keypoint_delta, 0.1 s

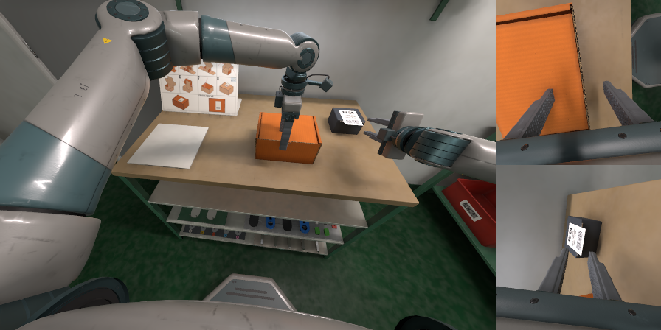R 445 361 500, 11 43 90, -5 90 -42, 36. L 125 380 464, 0 100 1, -13 1 -99, 90. Base. Head 6 49. Camera 498, 0 75 66, 100 0 0

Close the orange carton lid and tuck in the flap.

R501501501499499499499500500 L500504501499499498499501498 B500500500
